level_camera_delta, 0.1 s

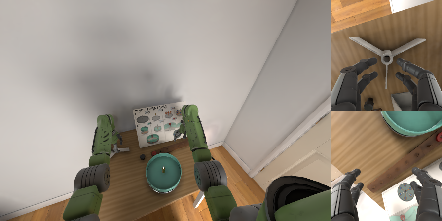R 133 632 477, 0 100 0, -95 0 31, 117, tips 19 -67 148, 18 66 148, -18 66 148, -18 -66 148. L -346 694 463, 0 100 0, -5 0 100, 42, tips 19 29 146, 18 -29 146, -18 -29 146, -18 29 146. Base. Camera 751, 0 61 79, 100 0 0

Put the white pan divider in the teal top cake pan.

R500500500500500500496t500502498i500498498m500498498r500500498 L500519500500500500492t500495500i500504500m500504500r500496500
